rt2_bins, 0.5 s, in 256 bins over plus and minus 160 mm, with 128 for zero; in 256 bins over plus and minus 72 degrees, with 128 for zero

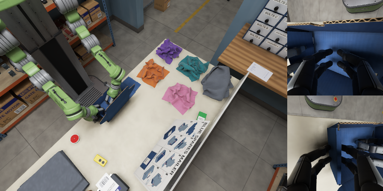R 550 -123 841, -1 38 -93, -2 92 38, 19, tips 19 -18 146, 18 17 145, -18 17 146, -18 -18 146. L 551 -14 821, 2 -44 -90, -2 90 -44, 10, tips 18 12 146, 18 -14 147, -18 -14 147, -18 13 146. Base. Camera 1013 -210 1806, -30 34 -89, 78 63 -2

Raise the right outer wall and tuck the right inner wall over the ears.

0 128 124 155 162 129 128 218 128 126 128 128 129 129 128 129 128 128 128 128 128 128 128 128 128 128 210 129 130 128 128 128 128 128 128 128 128 128 128 128 128 128
